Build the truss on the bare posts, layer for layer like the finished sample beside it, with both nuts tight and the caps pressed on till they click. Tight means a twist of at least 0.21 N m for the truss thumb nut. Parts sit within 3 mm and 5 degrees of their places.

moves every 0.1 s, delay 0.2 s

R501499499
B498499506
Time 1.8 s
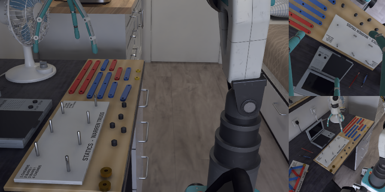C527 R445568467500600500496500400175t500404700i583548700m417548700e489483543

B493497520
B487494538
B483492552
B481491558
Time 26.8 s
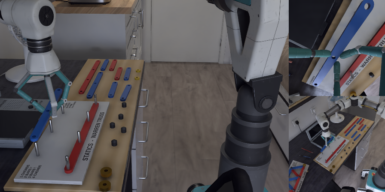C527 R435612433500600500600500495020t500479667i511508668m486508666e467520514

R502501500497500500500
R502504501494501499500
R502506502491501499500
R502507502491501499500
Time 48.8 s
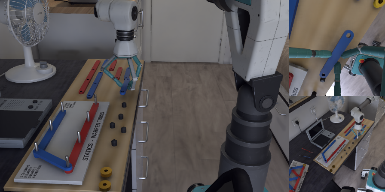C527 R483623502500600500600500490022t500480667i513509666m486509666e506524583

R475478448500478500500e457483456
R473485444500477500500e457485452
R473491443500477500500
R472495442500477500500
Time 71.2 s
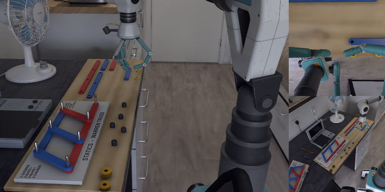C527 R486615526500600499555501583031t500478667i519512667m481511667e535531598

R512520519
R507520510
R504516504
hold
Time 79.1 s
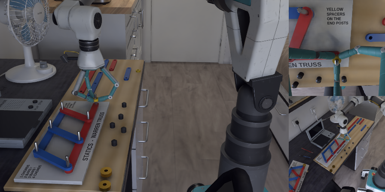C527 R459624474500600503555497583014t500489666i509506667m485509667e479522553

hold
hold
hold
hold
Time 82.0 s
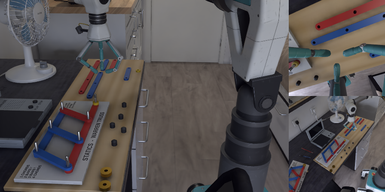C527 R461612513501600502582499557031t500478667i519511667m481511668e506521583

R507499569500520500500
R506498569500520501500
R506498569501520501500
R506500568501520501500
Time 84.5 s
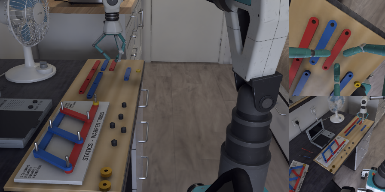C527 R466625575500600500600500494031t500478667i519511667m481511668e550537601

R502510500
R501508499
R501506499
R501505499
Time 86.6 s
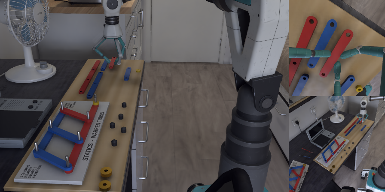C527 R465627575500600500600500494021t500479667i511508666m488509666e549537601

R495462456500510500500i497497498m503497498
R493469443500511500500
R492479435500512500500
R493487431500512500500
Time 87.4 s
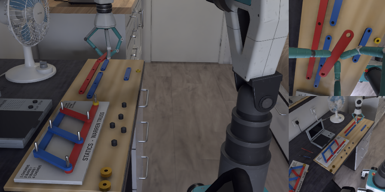C527 R461610542500600501596501471020t500479667i510509666m488508666e533531597

R492498430499513500500
R493499429499512500500
R492499429499512500500i499496498e446484461
R492499429500512500500
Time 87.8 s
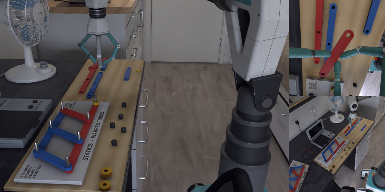C527 R458610519500600501590500457020t500479667i510509666m488508666e515523589

R492499430500513500500
R492499430499513500500
R492498430499513500500e457491449
R492499430499512500500
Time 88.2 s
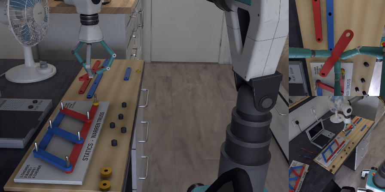C527 R455610495500600501583500444020t500479667i511508666m489508666e496518574

R492498429499512501500
R492499429500512501500
R493499430500512501500
R493499430500512500500
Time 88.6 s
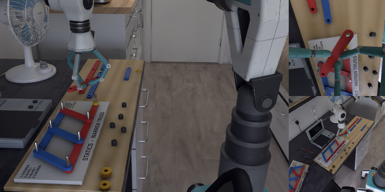C527 R452610471500600500574500433020t500479667i511508666m489508666e481515555

R492498430499512500500e478501439
R492499430499512500500e482500438
R492499431499512501500e485503437
R493499433499512501500e489505439
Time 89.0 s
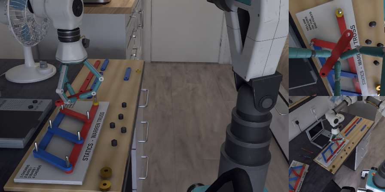C527 R450610448501600501564500423020t500479667i511508666m489508666e471515533

R493499438499511501500
R494498444499510501500
R495501452500508501500
R496504460500507501500
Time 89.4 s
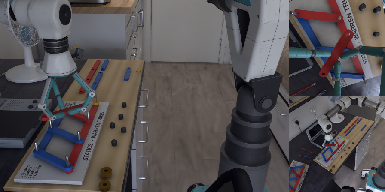C527 R447610425500600500553500415020t500479667i511508666m489508666e467515511

R497508470
R499511480499503500500
R500511489
hold
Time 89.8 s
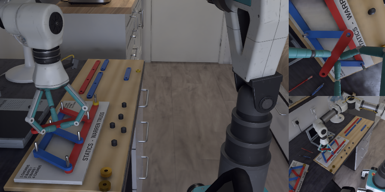C527 R445612412500600501546501411020t500479667i511508666m489508666e467518497

hold
R501499500500500501500
R501499500
hold
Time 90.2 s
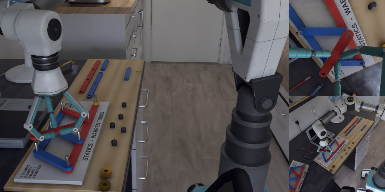C527 R445615410500600500545500411020t500479667i511508666m489508666e467520494

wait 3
R502500500
hold
hold
R501499499
hold
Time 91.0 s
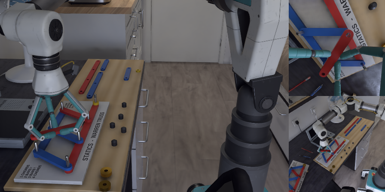C527 R445615411500600500545500411020t500479667i511508666m489508666e467520494

hold
R501502499
R501505498
R501506498
R501505498
R501504499500500501500
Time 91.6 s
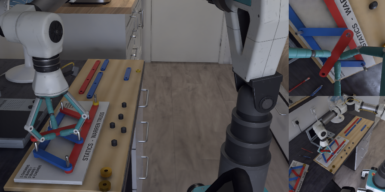C527 R445616410500600500545500411020t500479667i511508666m489508666e467520494

R502503500
R502503500
R501502500
R501502499
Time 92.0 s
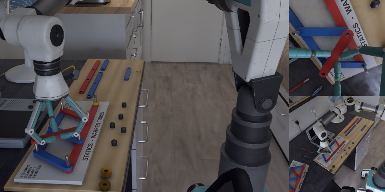C527 R445618410499600500545500411020t500479667i511508666m489508666e467521494

R501502499
hold
hold
hold
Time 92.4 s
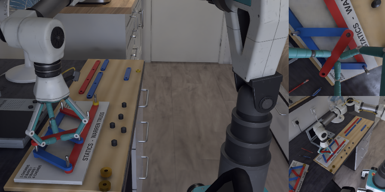C527 R445619410499600500545500411020t500479667i511508666m489508666e467522494

R501503500
R501507500
R501511500
R501511499
R501509499
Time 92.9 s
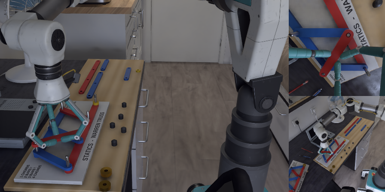C527 R445621410499600500545500411020t500479667i511508666m489508666e467523494

R501507499
hold
hold
hold
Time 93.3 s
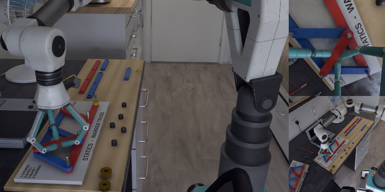C527 R445624410499600500545500411020t500479667i511508666m489508666e467525493

hold
Rt500502499i499498499m501499499
Rt500499500i500500501m501500500
Ri501500500m499500500
Rt500499500i502501500m498501500
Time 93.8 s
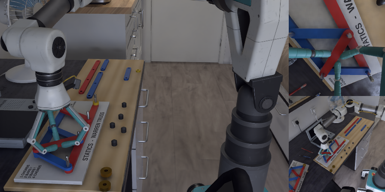C527 R445624410499600500545500411020t500479667i511508666m489509666e467525493

Rt500498500i502501500m497501500
Ri502501500
hold
Rt500501500i505502500m496502500
R501495500i505501501m496501501
R501487500t500502501m496501501
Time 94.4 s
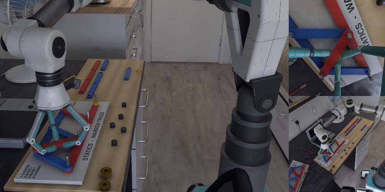C527 R445624410499600500545500411026t500476667i513510666m486510666e467525493

R502478503500499500500i502500501
R504471508
R507472520500496500500
R512480537500492500500
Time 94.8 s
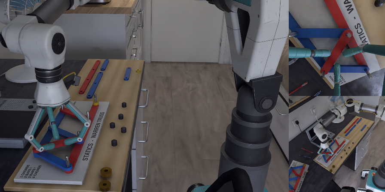C527 R445621411499600500545500411031t500478668i518511667m481511667e467523494

R516490553500489500500
R519495562500487499500
R520498566500486499500e508491565
R521498567501485499500e512492565
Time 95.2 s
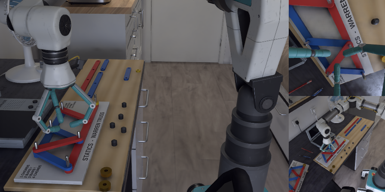C527 R448614421499600499552500415031t500478668i519511668m481511667e467518506

R521499567501485500500
R521499567501485500500
R521499567501486499500
R520499567501486499500
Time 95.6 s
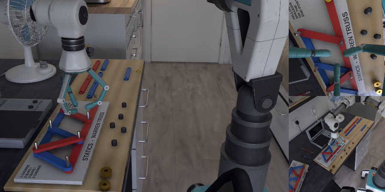C527 R454614444499600499566500425031t500478668i519511668m481511667e470515528

R521499567501486499500
R520499567501485500500
R521499566501485500500e542505562
R520499566501485500500e547505560
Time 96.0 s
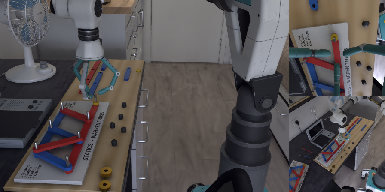C527 R461614467499600499577500437031t500478668i519511668m481511667e479516551

R521499566501486500500
R520499567501486500500
R521499567501486499500
R520499567501485499500
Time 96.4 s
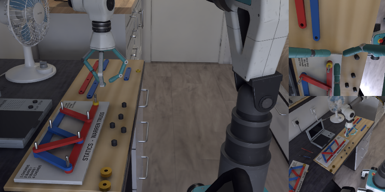C527 R467614490499600499587500451031t500478668i519511668m481511667e494517572

R520499567501485500500
R521499567501485500500
R520499566501486500500
R520500563501486500500
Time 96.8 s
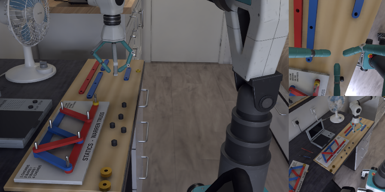C527 R473614513500600499594500467031t500478668i519511668m481511667e516524590

R518504558501487500500e567528516
R516508551501488500500e559527511
R513513542501490500500
R510518532501492500500
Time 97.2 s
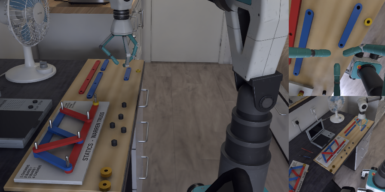C527 R479614535500600499598500483031t500478668i519511668m481511667e541533599

R508521521501494500500
R505521512
R502516505501498500500
hold
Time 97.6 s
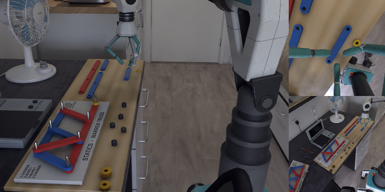C527 R483620548500600499600500493031t500478668i519511668m481511667e554539601

hold
hold
hold
R501504499
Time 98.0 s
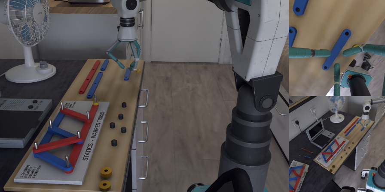C527 R483624550500600500600500495031t500478668i519511668m481511667e555539601

R501509499
R501513499
R501513499
R501510499
R501508499
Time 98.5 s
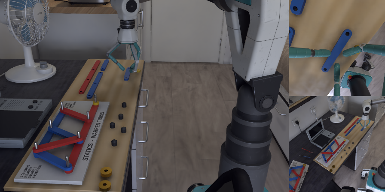C527 R483627549500600500600500495031t500478668i519511668m481511667e554539601

R501506499
R501505499
hold
hold
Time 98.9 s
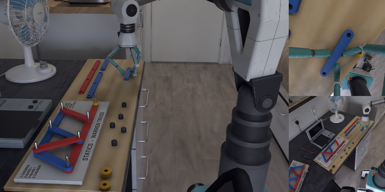C527 R483631549500600500600500495031t500478668i519511668m481511667e553539601

hold
Rt500505500i496497500m504497500
hold
Rt500500501i496497500m504497500
Rt500499500i501500499m504497500
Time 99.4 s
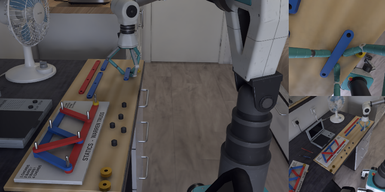C527 R483631549500600500600500495029t500479667i518510668m482511667e553538601

Rm504497500
Ri499499499m500499499
Rt500503499i495497498m502498498
Rt500506497i492496497m505496496
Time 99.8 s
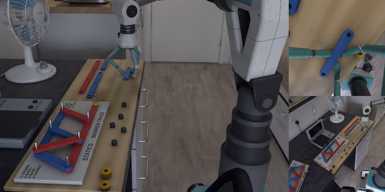C527 R483631549500600500600500495026t500479667i517510667m486509668e553538601

R502496499t500506498i494496498
R502488499t500505498i497497498
R501477497500502500500i499496499m502496499
R499467494500504500500
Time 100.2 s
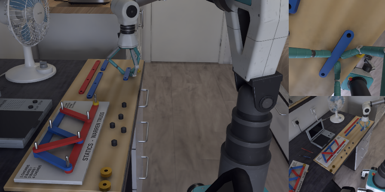C527 R483631549500600500600500495021t500480667i512509666m488509666e553538601

R495462485500508500500
R491459472500511500500
R487463458500514500500
R483470447500516500500
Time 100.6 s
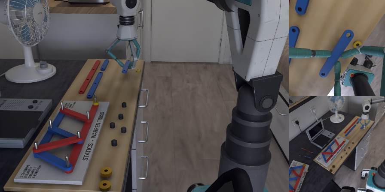C527 R482621547500600500599500489021t500480667i512509667m488509667e553538601

R481479439500517500500
R480487435500517499500i500495499m501495499
R480492433500517499500e427473471
R479496433499517500500e431473466
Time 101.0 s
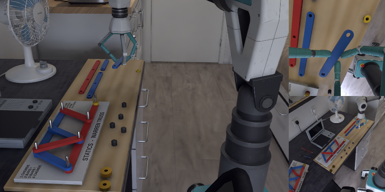C527 R476611529500600500596500471021t500480667i512509667m488509667e536531598

R479498433499517500500e433475459
R479499433499517501500e438478456
R479499433500517500500
R479499433500517500500
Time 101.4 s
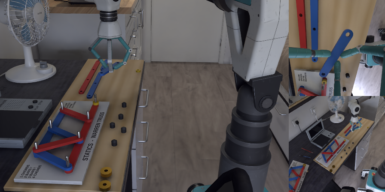C527 R469610507500600500588500453021t500479667i513508667m488508667e511522586

R479498433499517501500
R479499433499517501500
R479499434499517501500e460495444
R479499433499517500500e463495440
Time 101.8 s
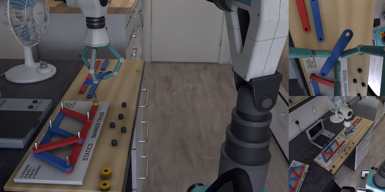C527 R462610484500600501577500436021t500479667i513508667m488508667e490516568

R480499435499517500500e468498441
R481498437500516501500
R482499442500515501500
R484499447499513501500
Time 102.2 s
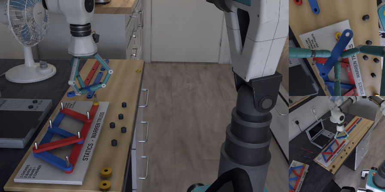C527 R454610462501600500562500422021t500479667i513508667m488508667e477514547

R486501454499512501500
R488503462499509501500
R491507471500507501500
R495511481
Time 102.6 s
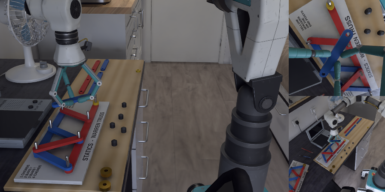C527 R449611444500600500550500413021t500479667i513508667m488508667e470515529

R498511490
hold
R501502499499500500500
hold
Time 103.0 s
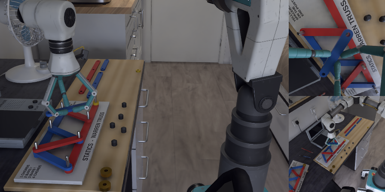C527 R447614438500600501545501411021t500479667i513508667m488508667e468517521

hold
R501499499
hold
R501502498
R501505498499501500500
R501506498
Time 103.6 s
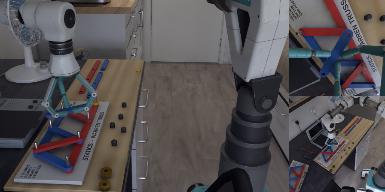C527 R447615438500600500545500411021t500479667i513508667m488508667e468518521

R501504499
R501503499
R501503499
R501503499
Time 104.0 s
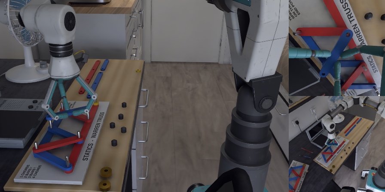C527 R447617438500600499545499411021t500479667i513508667m488508667e468519521

R501503500
R501502500
R501502500
hold
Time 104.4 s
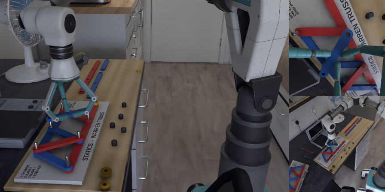C527 R447618438500600499545499411021t500479667i513508667m488508667e468520521

R501500499
hold
hold
R501503499
R501507499
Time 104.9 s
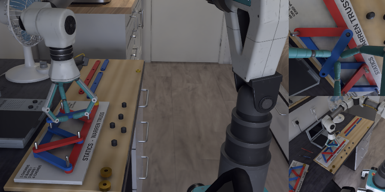C527 R447619438500600499545499411021t500479667i513508667m488508667e468520521

R501511500
R501511500
R501509500
R501506499
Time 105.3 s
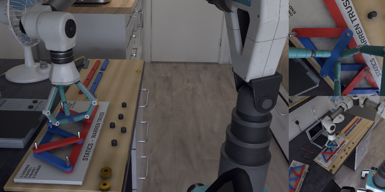C527 R447622438500600499545499411021t500479667i513508667m488508667e468522521

R501503499
hold
hold
hold
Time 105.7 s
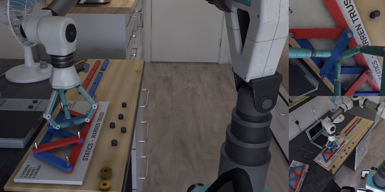C527 R447624438500600499545499411021t500479667i513508667m488508667e467523520

Rt500504498i500497499m500497499
Rt500502500i500499500m500499500
Rt500499500i501500500m499500500
Rt500499500i501501500m499501500
Rt500498499i502501500m498501500
Rt500498500i503501500m497501500
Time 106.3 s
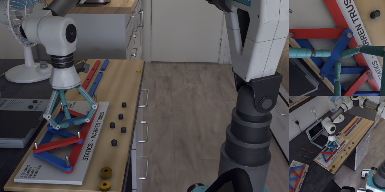C527 R447624438500600499545499411022t500478668i513508667m488508667e467523520

Rt500498500i502501500m498501500
Rt500499500i504502500m496502500
R501498499t500502500m496502500
R501492499t500503500
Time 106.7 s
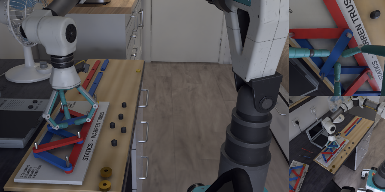C527 R447624438500600499545499411028t500476667i516509667m485510667e467523520

R502484500m498500500e501492502
R502476506500499500500e503486509
R503473515500497500500
R503479531500494500500
